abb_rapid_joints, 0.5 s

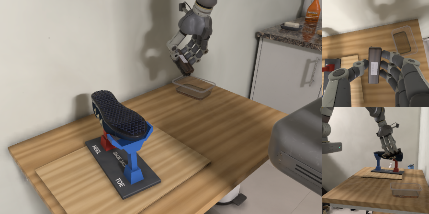R joints 3 19 -3 114 9 28 71, 647 -34 246, 40 5 -91, -11 -99 -11, 28, tips 0 -29 175, 30 23 178, 0 22 178, -30 22 178. Torso joints 782. Base. Camera -90 613 588, 70 -52 -49, -60 -80 -1
MoveAbsJ [3.0,19.3,-3.4,114.2,9.2,27.7,71.2], vmax, fine, tool0;
g_MoveTo 28.0;
Set_thumb [0.0,-28.9,174.9];
Set_index [30.3,22.6,178.0];
Set_middle [0.0,22.5,177.8];
Set_ring [-30.3,22.4,177.8];
Set_torso [782.5];
Set_base [0.0,0.0,0.0];

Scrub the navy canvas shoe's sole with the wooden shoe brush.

MoveAbsJ [-20.1,13.2,-12.7,114.7,-7.7,40.5,106.0], vmax, fine, tool0;
g_MoveTo 13.1;
Set_thumb [0.0,-6.0,166.6];
Set_index [30.3,9.6,174.0];
Set_middle [0.0,9.6,173.8];
Set_ring [-30.3,9.5,173.8];
